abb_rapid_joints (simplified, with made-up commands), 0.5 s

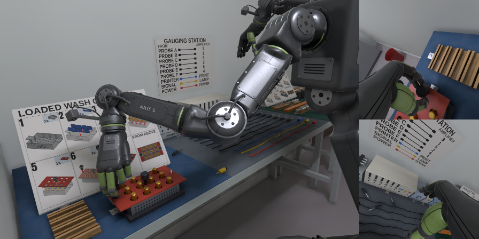R joints 111 11 -86 107 -105 95 -86, 424 51 363, 0 0 -100, 100 0 0, 96, tips 15 -12 123, 21 106 124, 4 106 125, -13 107 122, -28 104 102. L joints -16 46 59 76 10 -114 101, 96 727 76, 16 -6 -98, 94 -29 17, 27, tips 15 -25 124, 24 -68 125, 6 -67 125, -10 -41 66, -21 -39 59. Torso joints 472. Base. Camera -444 750 394, 89 -36 -29, -39 -92 -6
T_ROB_R: MoveAbsJ [110.8,10.9,-85.9,106.5,-105.0,95.3,-85.6], v10, fine, tool0;
T_ROB_R: g_MoveTo 96.0;
T_ROB_R: Set_thumb [15.0,-12.0,123.1];
T_ROB_R: Set_index [21.1,105.6,124.2];
T_ROB_R: Set_middle [4.0,106.3,125.3];
T_ROB_R: Set_ring [-12.5,106.7,121.6];
T_ROB_R: Set_little [-28.1,104.4,102.2];
T_ROB_L: MoveAbsJ [-16.2,45.6,59.5,75.7,10.2,-113.6,101.2], v10, fine, tool0;
T_ROB_L: g_MoveTo 27.2;
T_ROB_L: Set_thumb [15.3,-25.1,123.9];
T_ROB_L: Set_index [23.5,-67.5,125.1];
T_ROB_L: Set_middle [6.5,-67.1,125.1];
T_ROB_L: Set_ring [-9.7,-40.6,65.9];
T_ROB_L: Set_little [-21.4,-39.1,59.4];
Set_torso [471.5];
Set_base [0.0,0.0,0.0];

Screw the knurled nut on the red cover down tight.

T_ROB_L: MoveAbsJ [-17.4,44.9,59.7,77.3,10.8,-112.4,99.0], v20, fine, tool0;
T_ROB_L: g_MoveTo 8.4;
T_ROB_L: Set_thumb [15.9,-36.5,121.6];
T_ROB_L: Set_index [22.8,-60.7,124.0];
T_ROB_L: Set_middle [6.2,-59.5,123.4];
T_ROB_L: Set_ring [-9.7,-40.6,63.9];
T_ROB_L: Set_little [-20.9,-39.1,57.4];
Set_base [0.1,0.1,0.0];
